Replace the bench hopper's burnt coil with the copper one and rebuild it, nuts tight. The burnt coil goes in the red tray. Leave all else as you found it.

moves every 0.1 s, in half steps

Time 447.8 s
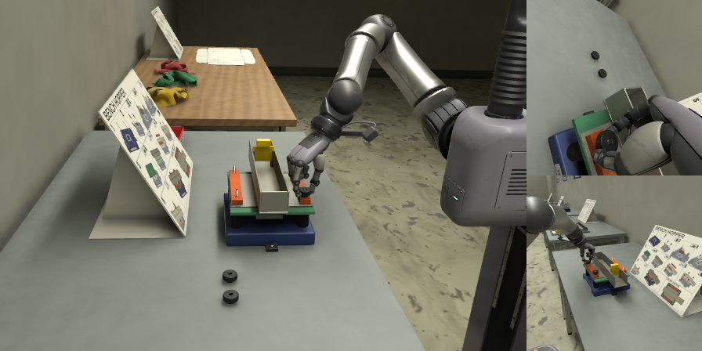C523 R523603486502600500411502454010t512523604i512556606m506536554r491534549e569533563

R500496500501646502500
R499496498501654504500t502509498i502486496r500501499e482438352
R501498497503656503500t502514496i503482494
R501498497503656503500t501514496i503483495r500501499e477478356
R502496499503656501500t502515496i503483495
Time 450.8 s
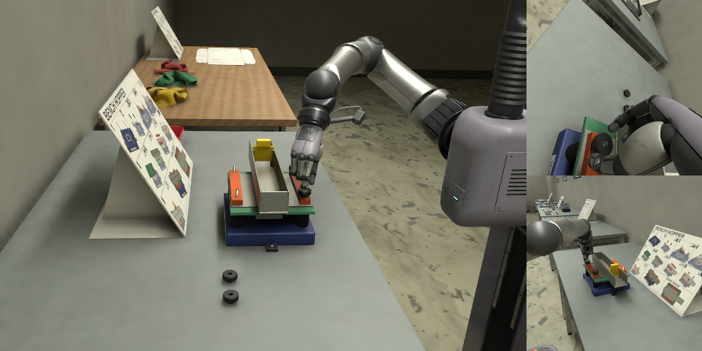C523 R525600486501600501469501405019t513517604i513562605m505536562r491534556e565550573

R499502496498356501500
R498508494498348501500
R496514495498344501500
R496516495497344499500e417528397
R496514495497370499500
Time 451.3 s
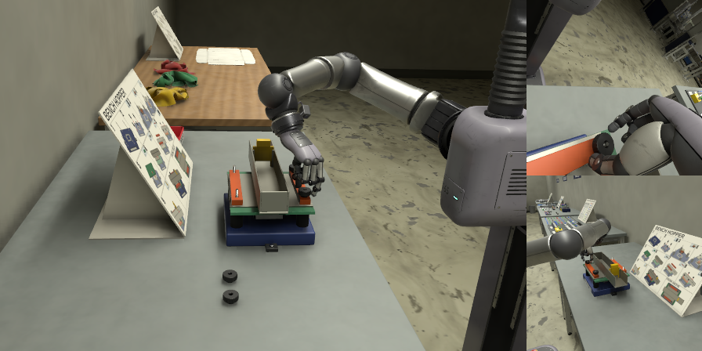C523 R524602486499600501569501428019t513517604i513562605m505536562r491534556e549558559

R499508496497418499500
hold
hold
hold
hold
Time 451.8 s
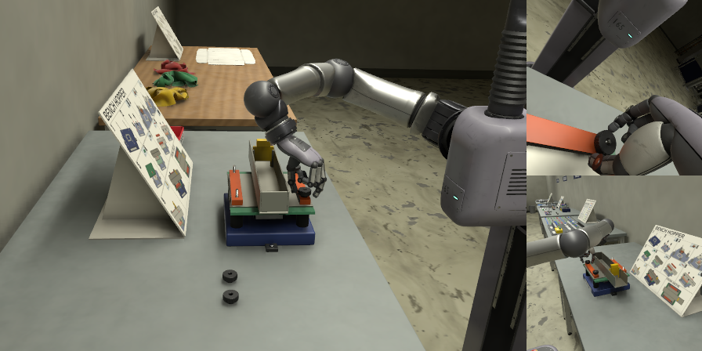C523 R523603486500600500590500457019t513517604i513562605m505536562r491534556e544560552

R501498497503504501500t500504500i500497500
R501498497502508499500t500505500i500496500
R502498499500514500500
R502500499500524500500t500504500i500496500
R502500499501558502500t500499500i500496500
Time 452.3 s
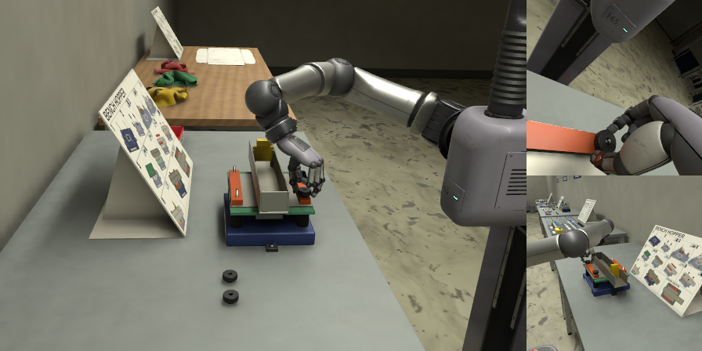C523 R523603486500600500585500448013t512521605i513558605m505536562r491534556e545559553

R502500499500594500500
R504498499500622500500t501510498i501492498e559492584
R504498499500634500500t503530489i504474489m500500498r500500498
R502498499500638500500t507544475i508461475m500500497
R501496497498636501500t508543473i508460473r500500497
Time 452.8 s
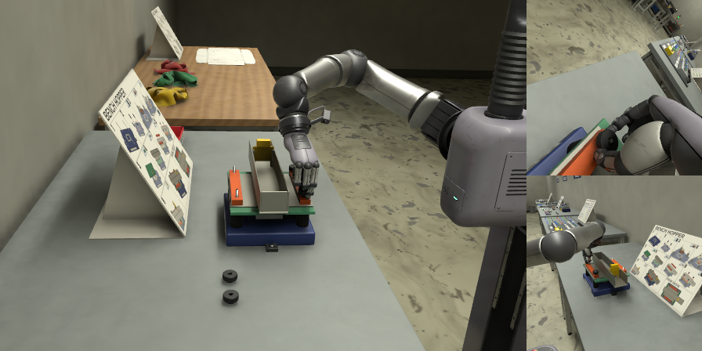C523 R523603486500600502514502401008t511525604i514555605m505536560r491534554e556556568

R501496497496630501500t508541475i508460474m501500497e565452537
R501496496496624501500t507537479i507463478r500500498
R501496496498620501500t506534483i506466482m500500497r500500498
R501496496498618501500t505529487i505469486r500500498
R501496496498618501500t504524490i504475490m500500497r500500498
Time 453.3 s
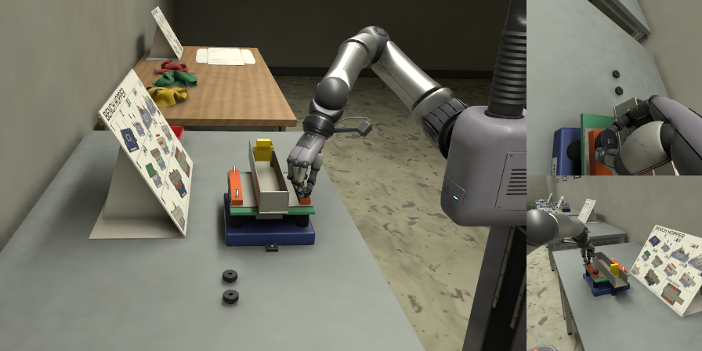C523 R524603486501600501432501427008t512525604i513556605m505536556r491534551e568542570

R501496497498622501500t504519493i503480493r500500498e515410423
R499496498498628501500t503514496i502485496m500500498r500501498
R499496498501634502500t503510498i502488497m500501498r500501498
R500496500501624502500t503511497i501487496e491438383
R500498500501586502500t503514496i502484495m500501499r500501499
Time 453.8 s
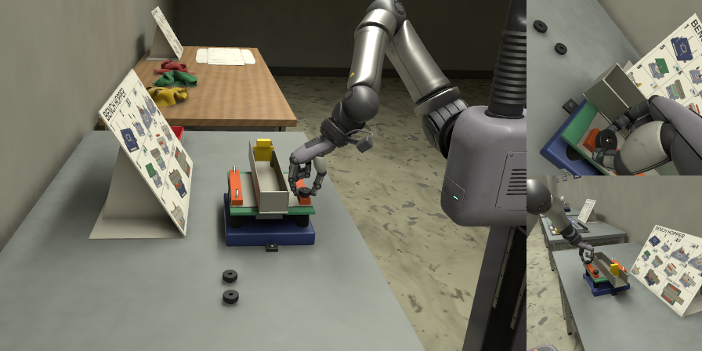C523 R523603486501600500400501507010t512524604i513556605m505537553r491535548e569525550

R502498499r500501499
Rt503519494i503480493m500501500
Rt503521492i502479492r500501499
Rt503522492i502477491
R502498499501502502500t504524491i503476490
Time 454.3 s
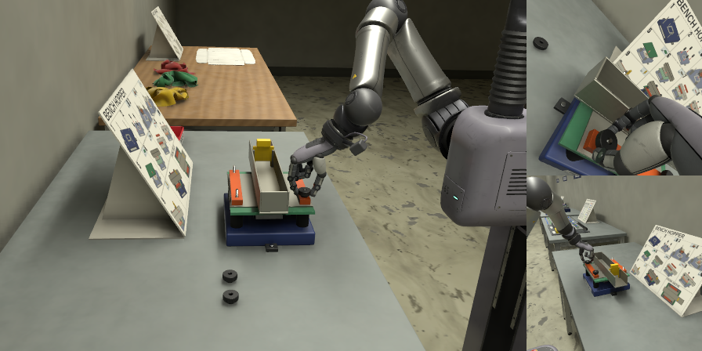C523 R523603486500600499402501519010t512524604i512556605m505538553r491536547e568523545

R502496499500522500500t505535483i507466482
R502496499500550500500t506537481i508464480
R502498499502574499500e491486429
R502498499502588499500t505535482i506466482
R502498499500592500500t505534484i506468484
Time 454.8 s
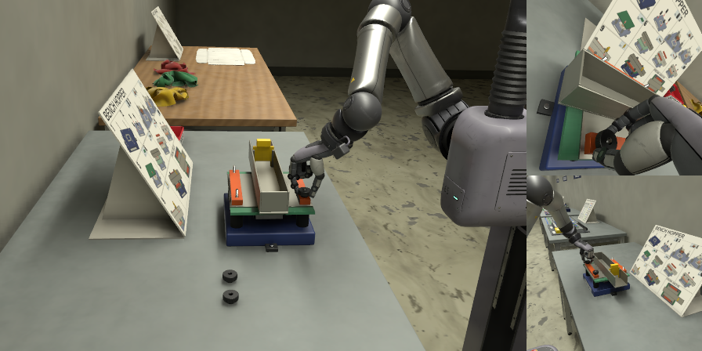C523 R523603486500600499414501551010t512524604i513555605m505538553r491536547e567521535

R502498499500592500500t505531486i505471486e484502427
R502498499500570500500t506528488i504473488
R504498501502542499500t507526490i503475490
Rt508524491i503477491
Rt509523491i503478491
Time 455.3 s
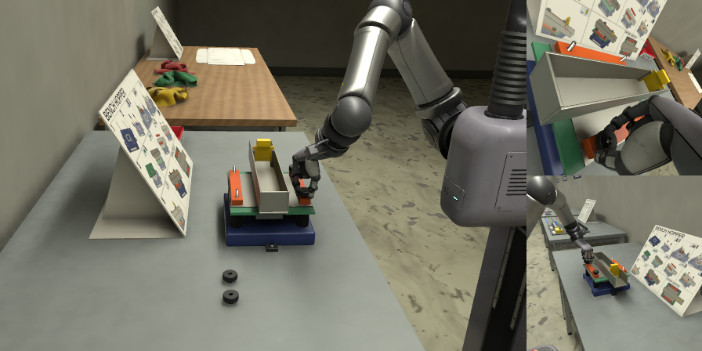C523 R523603486500600500445500584009t510525604i517555605m505538553r491536547e565521525

hold
Rt508526489i500473488
Rt505520493i498477490
Rt501505499i499495499
Rt500499500i503501500
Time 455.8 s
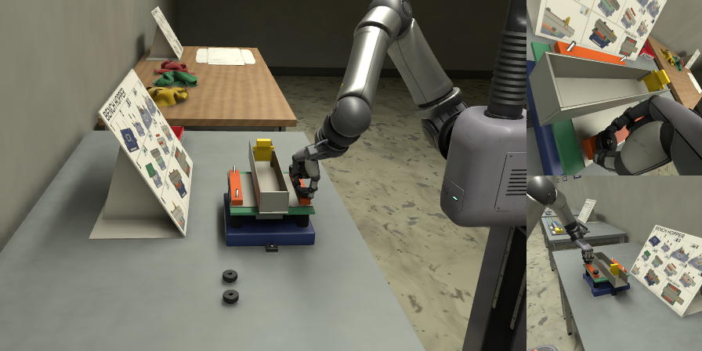C523 R523603486500600500445500584011t510523604i515556605m505538553r491536547e565521525

Rt500499500i504503501
Rt500497500i502503500
Rt500494500i501505500m500500501r500500501
Rt501492500i498507500m500499504r500499504
Rt501494500i496505500m500500505r500497505
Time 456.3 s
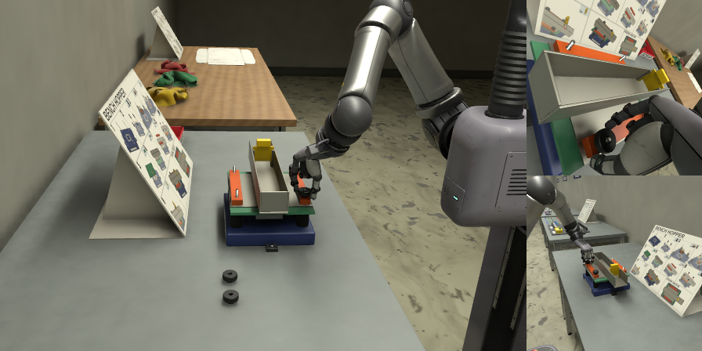C523 R524603486500600500445500584021t511516604i517563606m505537555r491536549e565521525

Rt501497500i496501500m500500505r500498506
Rt501499500i497499500m500500505
R499492498t501500500m500499504r500500503
R499472498m500499503r500500502
R501452496500498500500
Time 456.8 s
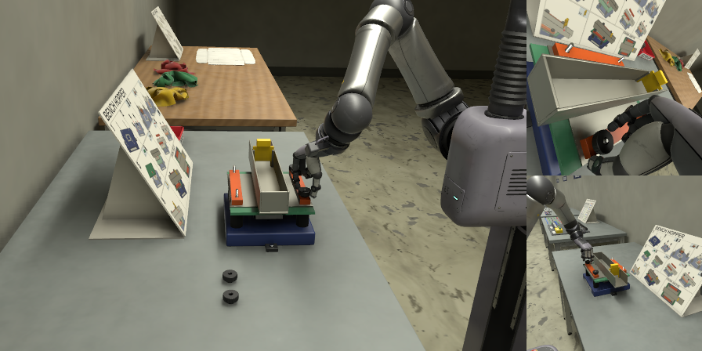C523 R523601486500600500445501584022t512515604i513563606m505537562r491534555e566521525

R501442489501494502500i499500499e517488513
R500446481500488500500
R498462475500476500500
R498478469500464500500i500501500
R499488465500456500500
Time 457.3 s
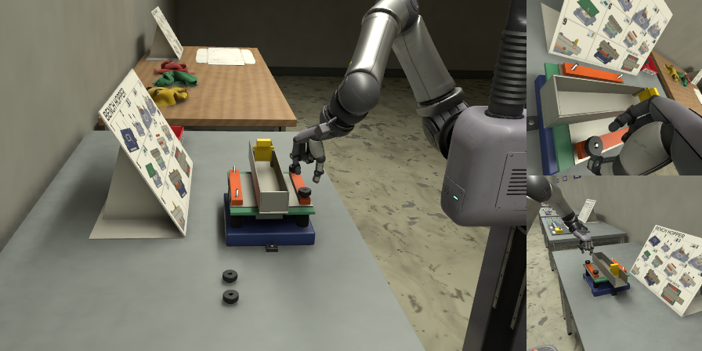C523 R523592481500600500433500574022t512515604i513563605m505536562r491534555e568519527

R498494461500452500500
R496498457500452500500e492506507
R496500455500452500500e489508506
R498500454500452500500e487510506
R498500454498452501500
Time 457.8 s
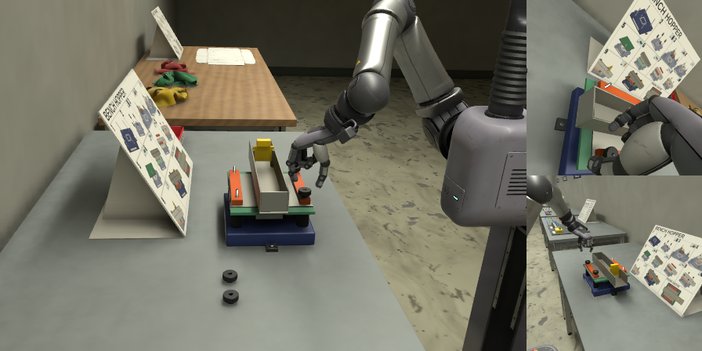C523 R522592474501600500414501550023t512515604i513564605m505536562r491534555e567520528

R498500456498452501500
R496500457500452500500
R497500459500454500500
R498500461500460500500
R498500469498468501500
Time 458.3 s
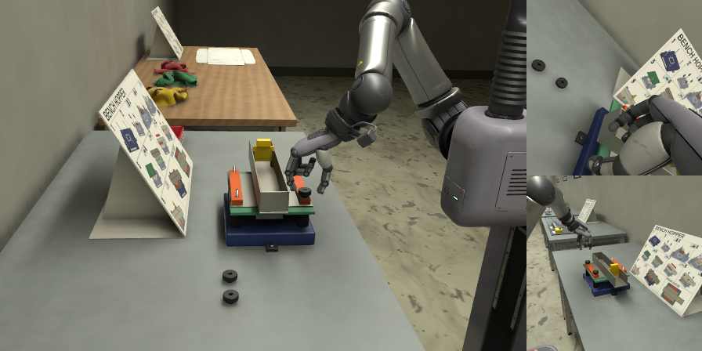C523 R522592464501600500401501516023t512515604i513564605m505536562r491534555e565521529

R499500477498478501500
R500500487500486500500e491506505
Re493506504
hold
hold
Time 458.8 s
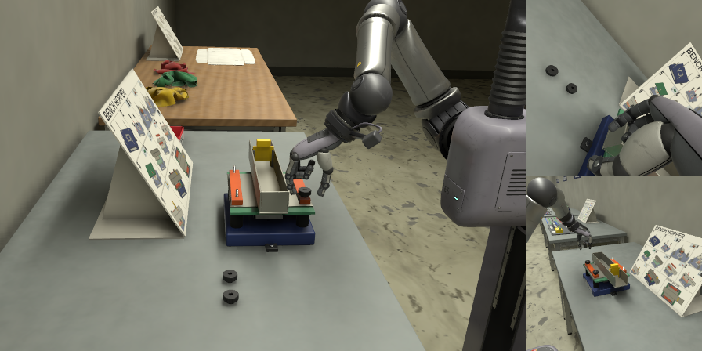C523 R521592462501600500400501508023t512515604i513564605m505536562r491534555e564522529

hold
B502500500
B511500500
B527499499
B542498498
B552498498
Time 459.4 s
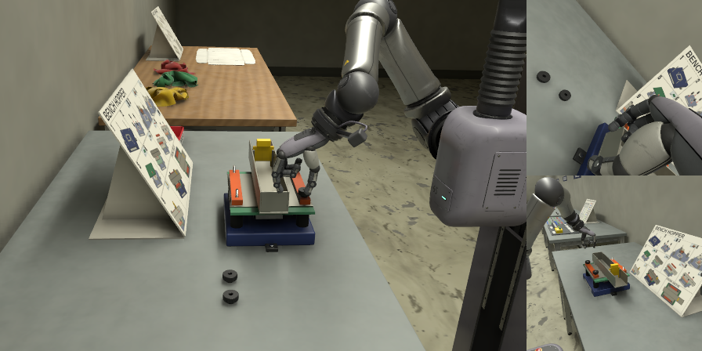C523 R512592462500600500400500508023t512515604i513564605m505536562r491534555e554522529

B555498498
B551498499
B540499499
B525500499
hold
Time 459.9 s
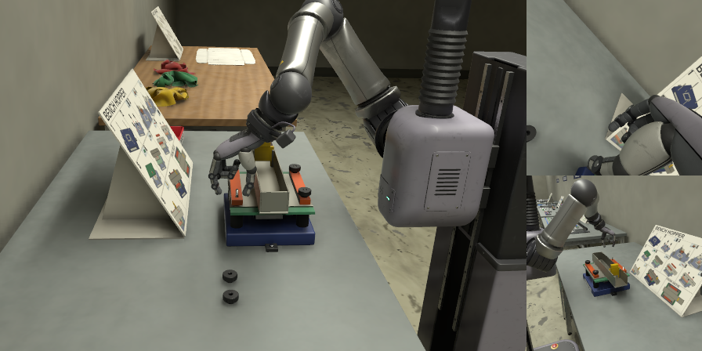C523 R487593461501600500400501509023t512515604i513564605m505536562r491534555e531522528

hold
hold
hold
hold
hold
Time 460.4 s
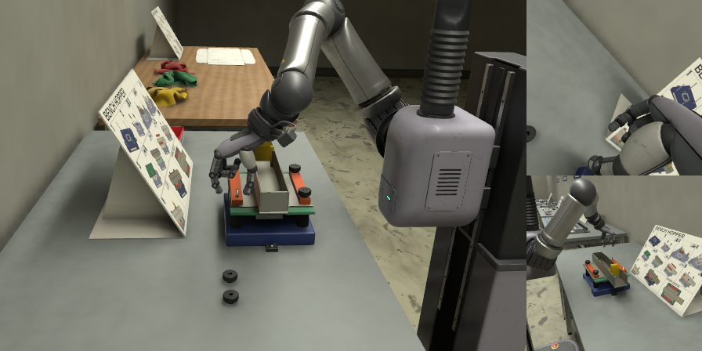C523 R488592461501600500400501509023t512515604i513564605m505536562r491534555e531522528

hold
R503500482500494500500
R501502464500486500500
R499512441500476500500
R500522430500468500500
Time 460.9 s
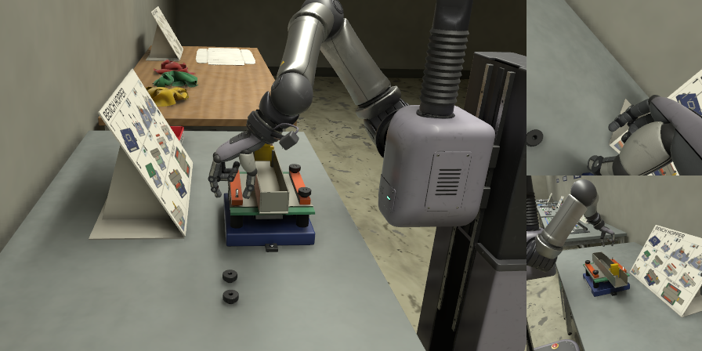C523 R488593456501600500400501503023t512515604i513564605m505536562r491534555e529523525

R501542434501464502500e470524466
R501560445499460503500
R502578461498460501500
R501586478498462501500
R503580491500470500500
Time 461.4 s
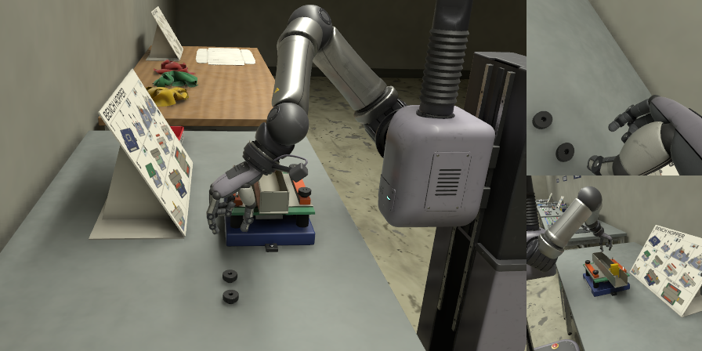C523 R488605446500600500403500475023t512515604i513564605m505536562r491534555e523529519

R503564497500476500500
R502540499
hold
hold
hold
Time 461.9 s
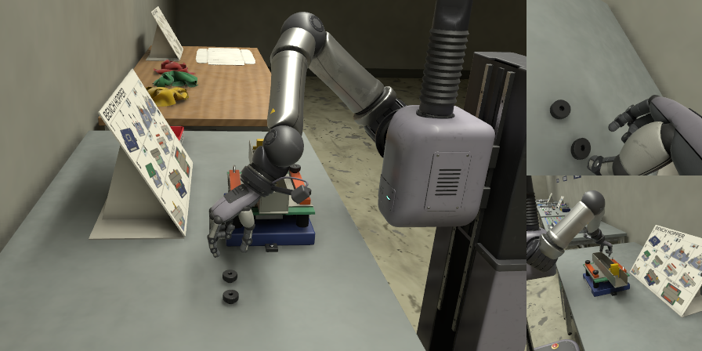C523 R488614445500600500406500465023t512515604i513564605m505536562r491534555e520532518

hold
R502516499e491510497
R502534499
R502548499
R501550497
R501548497
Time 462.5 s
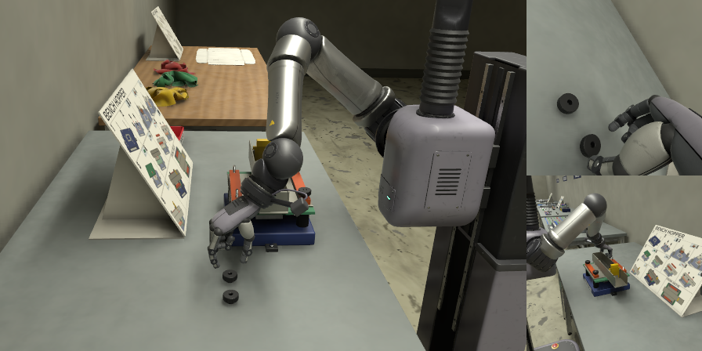C523 R488621445500600500406500465023t512515604i513564605m505536562r491534555e518534516

R501542497
R502530499
hold
hold
hold
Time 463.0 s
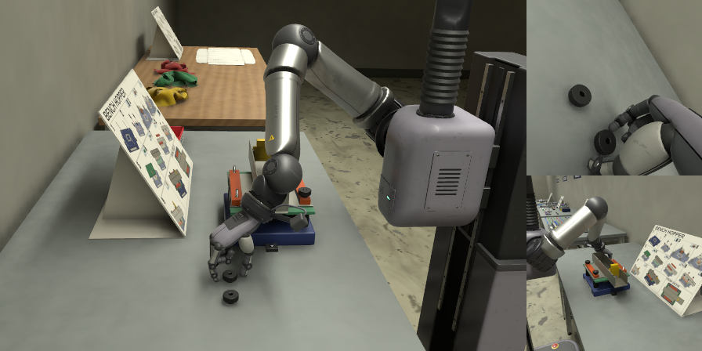C523 R488627445500600500406500465023t512515604i513564605m505536562r491534555e516537514

hold
Rt500505500i500496500
hold
Rt500505500i500496500
Rt500504500i500496500
Rt500504500i500496500
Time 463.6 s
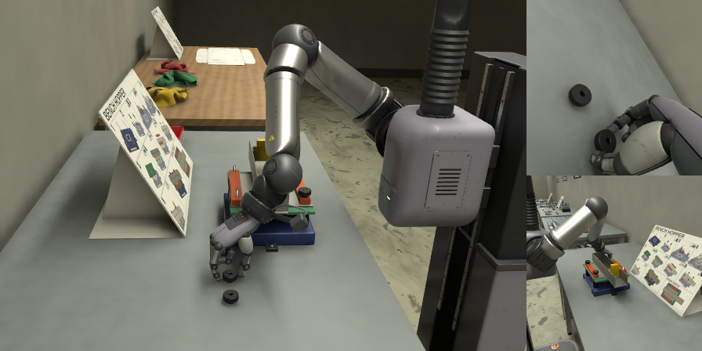C523 R488627445500600500406500465014t512521605i513559605m505536562r491534555e516537514

Rt500504500i500496500
Rt500504500i500496500
Rt500503499i500498499
Rt501507498i501493498m500500499r500500499
Rt501512497i502488497m500500497r500500497
R500488500t501512497
R500466500t501512497i501488497m500500497
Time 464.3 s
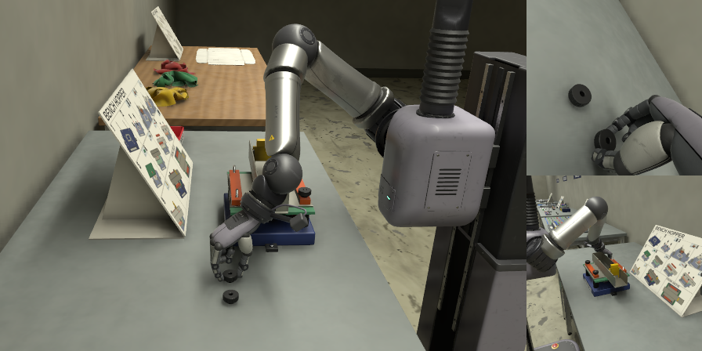C523 R488626445500600500406500465010t513523604i513556605m506537560r491534553e516537514

R502434499m500500497r500500498
R502402499r500500498e529462537
R501380504m500500497r500500498e535458547
R501368515e537460559
R500380525500494500500m500500498r500501498e533470567
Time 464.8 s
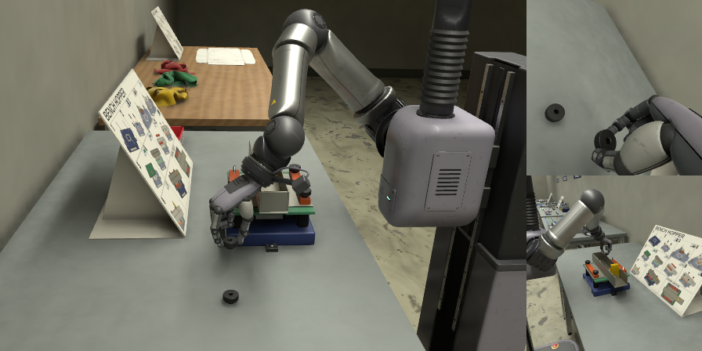C523 R488607446500600500406500465010t513523604i512556605m506537556r491534550e522529521

R501406535500482500500
R502438539500468500500m500501498r500501498
R501462540500458500500
R500476538500454500500
R499484540500452500500r500501499
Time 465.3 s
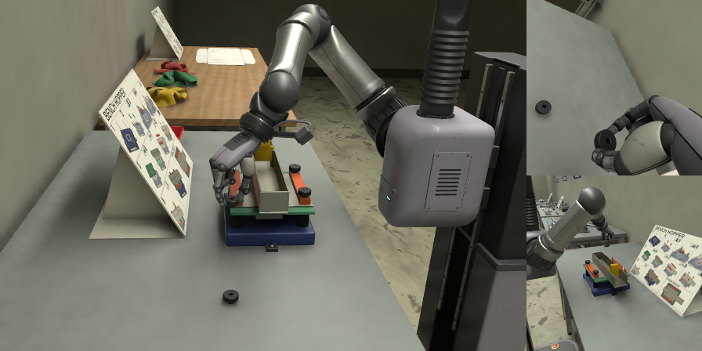C523 R488593454500600500416500446011t513523604i512556605m506538553r491535548e525529538

R499488542500452500500
R501492546500450500500
R499494549500450500500e494556576
R500496551500450500500e495560573
R499498553500450500500e497562566
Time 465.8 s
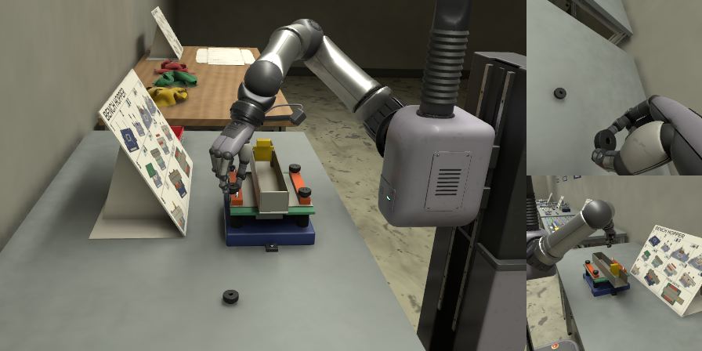C523 R488592463500600500437500422011t513523604i512556605m506538553r491536547e524539554

R499500555500450500500e502558558
R499500555501450502500e504556551
R501500554500452500500e504552545
R501498552500452500500e504548537
R501498552502450499500
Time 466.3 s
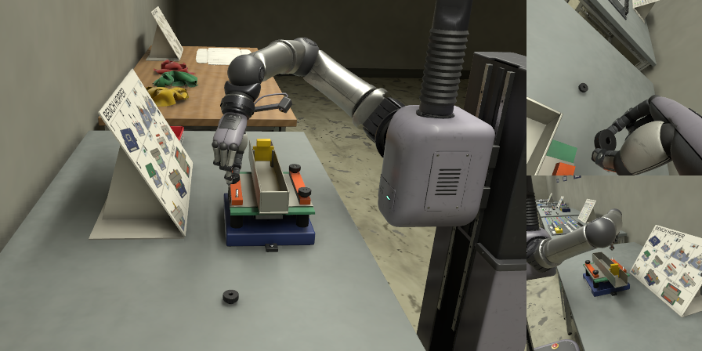C523 R487592475500600499471499404011t513523604i512556605m506538553r491536547e525551565

R499498553501450502500
R499500553501450502500
R501500552500450500500
R501500552502450499500
R501498552502450499500
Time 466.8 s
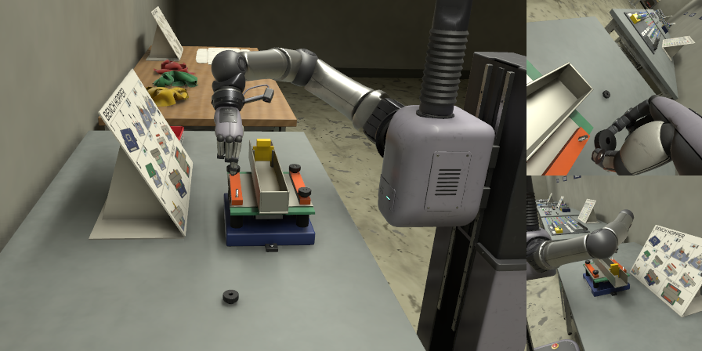C523 R487592486500600500504500400011t513523604i512556605m506538553r491536547e526557569

R501498552500450500500
R501498552500450500500
R501500552500450500500
R499498553500452500500
R499500553502452499500
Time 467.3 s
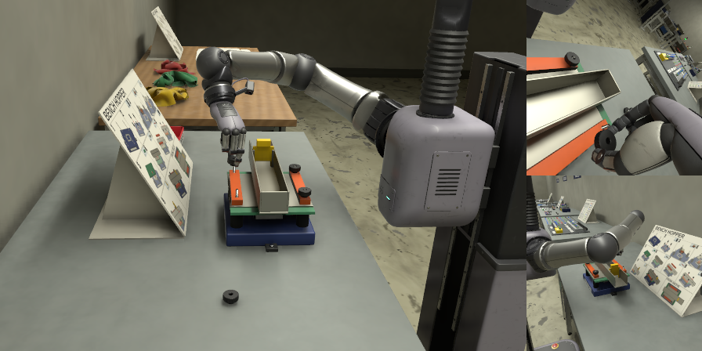C523 R487592499500600499542499409011t513523604i512556605m506538553r491536547e525560570

R499498555502452499500
R501498554502450499500e492510496
R501500552500450500500e490512495
R500502551500450500500
R499508542500452500500
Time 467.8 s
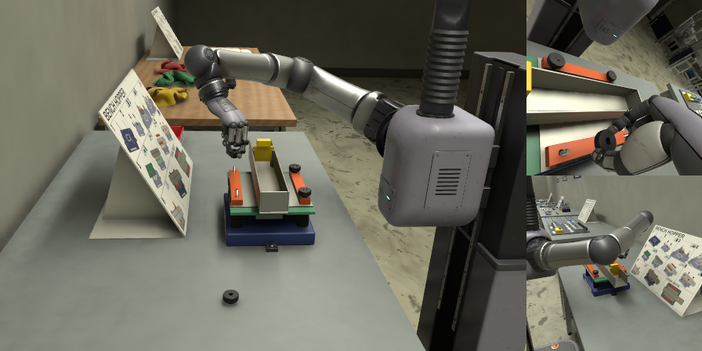C523 R487592510500600499571499430011t513523604i512556605m506538553r491536547e524562569

R501516534502452499500t500512497
R501522523502458499500
R502524512502464499500
R501520504500476500500
hold
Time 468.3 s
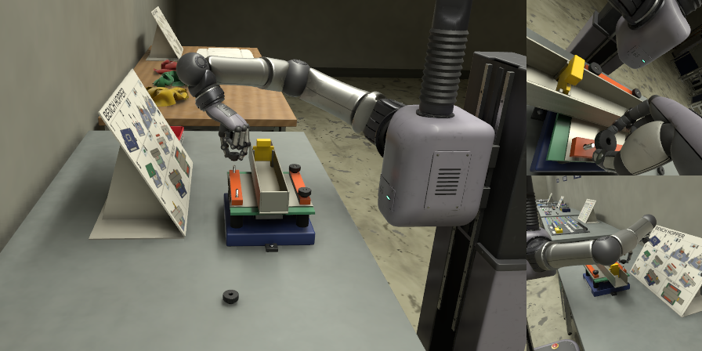C523 R486596515501600500588499453011t512523604i512556605m506538553r491536547e522563567

hold
R502500499503498501500
hold
hold
hold
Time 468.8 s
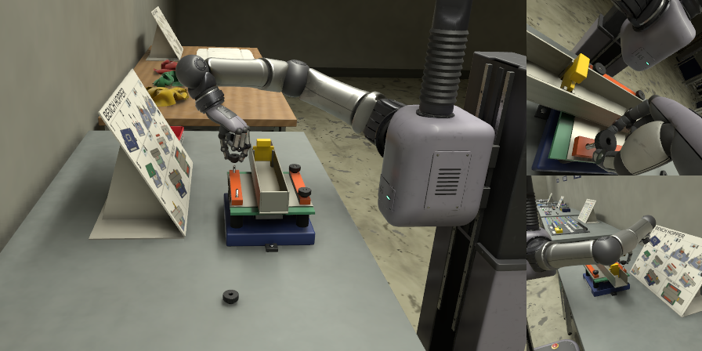C523 R486597515500600500590500456011t511523604i512556605m506538553r491536547e521563567

R501502497
R502504499501500502500
R502506499
R502508499
R501508497
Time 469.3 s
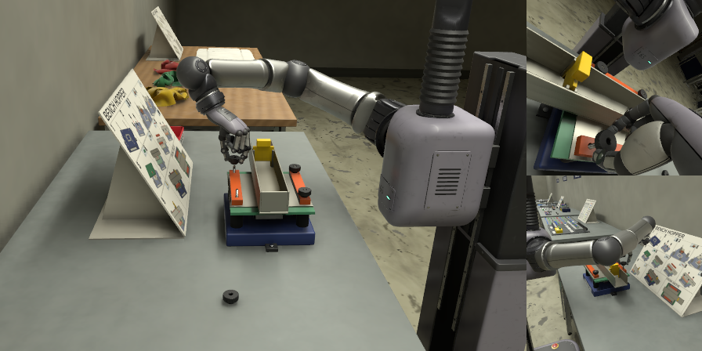C523 R487598516499600501590501456011t511523604i512556605m506538553r491536547e522564567

R501510497
R501510497
R502512499
R502512499
R501510497
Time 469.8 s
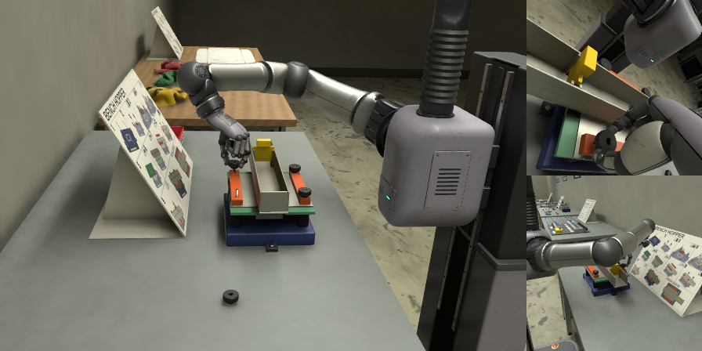C523 R487601516500600501590501456011t511523604i512556605m506538553r491536547e522565567

R501510497
R501510497
hold
hold
hold
R501500497500516500500t503519494i503482494
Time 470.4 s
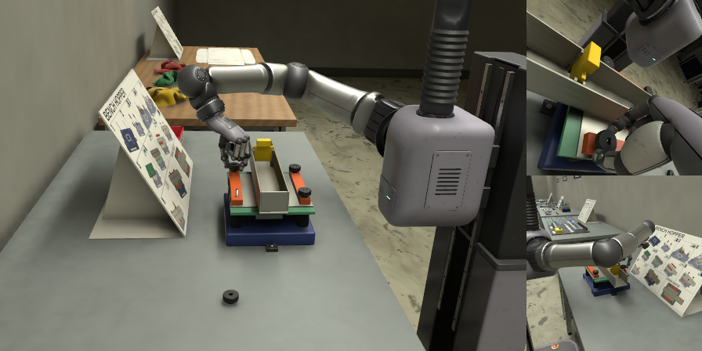C523 R487602516499600501590501456011t511523604i512556605m506538553r491536547e522565568

R501500497499538498500t503524491i504477491
R502500499499578498500e539514542
R502500499500612500500t503525491i504477491
R502500499498638501500t504525491
R501500497498648501500t504524491
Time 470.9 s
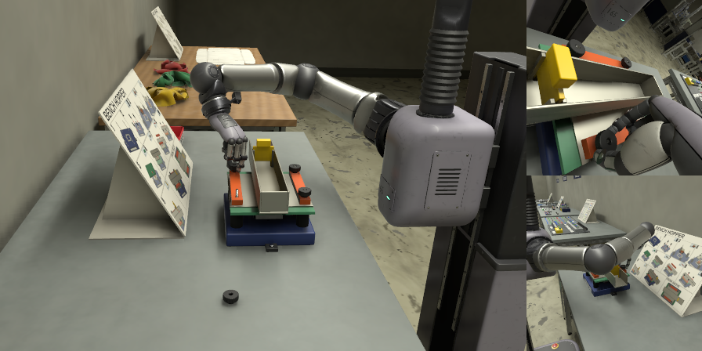C523 R487602516500600501552501414010t511524604i513555605m506538553r491536547e531567576

R501500497498652501500t505522492i504479492
R501500497498652501500t504520493i503480493
R501500497498652501500t505519494i502481494
R503500497498648501500t505520493i501480493
R501500496498646501500t505520493
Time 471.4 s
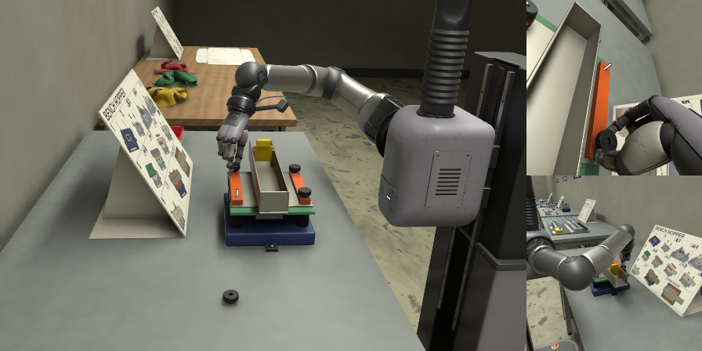C523 R487602516501600501448502415010t511524604i513556605m506538553r491536547e549570587

R501500496499646503500t505517495i503482494e500498500
R499500496499648503500t505515496i503484495
R499500496501650502500t504514496i502485495
R499500496501654504500
R499500498503654503500
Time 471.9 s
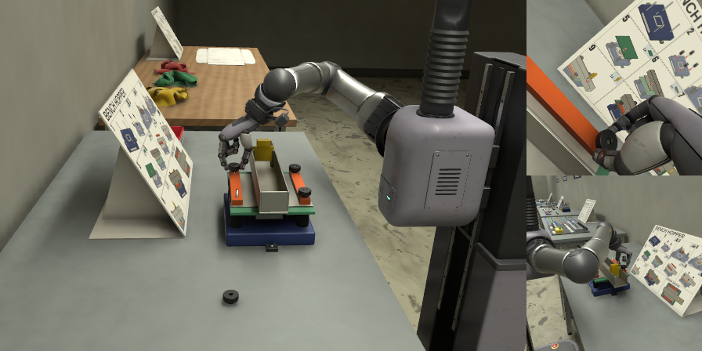C523 R487602515502600499400502493010t511524604i512556605m506538553r491536547e542565583

R499500498503654503500t504517494i503482494e400420407
R499500498503654501500t505521493i504479493e417398390
R501500497504654501500t505522492i504477492e443378378
R502498499506652500500t505524491i504475490e467370370
R502498499506616500500e487402397
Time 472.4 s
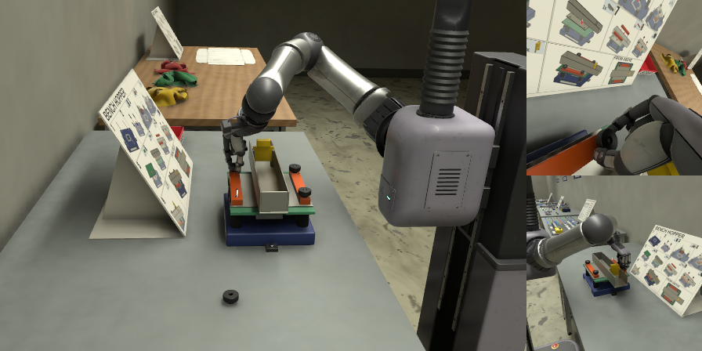C523 R487602515501600498458502591009t512525604i514556605m506538553r491536547e527544561

R502498499505568503500
hold
hold
R500498500500502500500t506522492i501477491
hold
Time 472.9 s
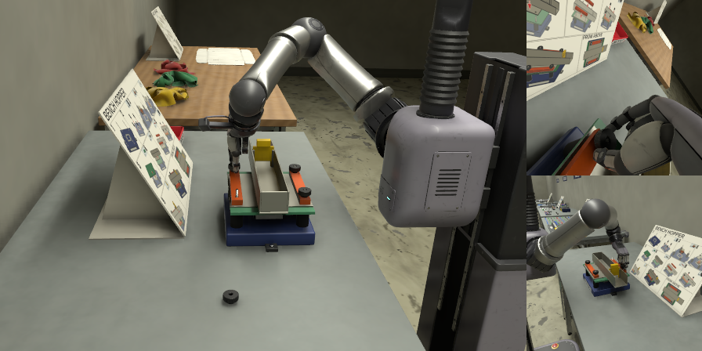C523 R487602515500600500487500599010t512524604i515556605m506538553r491536547e526537554

R500500500500496500500t503513496i500486496
R499498498500486500500t499503500i503498500e510486499
R499496498500462500500t498499500i503501501
R497492499500420500500t498498500i502502500
R496488499500382500500t498497499i501503500
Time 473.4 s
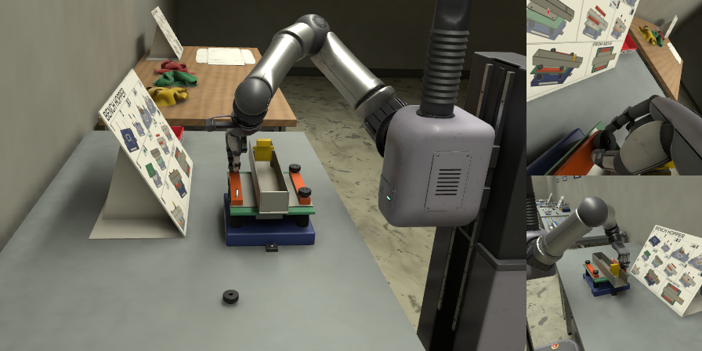C523 R487602515500600500475500597013t513522605i515558606m506538553r491536547e529535556

R495482497500356500500t499497499i501504499e567544606
R497480497500348500500t499498499i501502500e574574621
R497484499501346502500e578602622
R499492498501346502500t500498500i499500500m500499503r500499503e578616609
R501496497501348502500i498500500m500500505r500499504
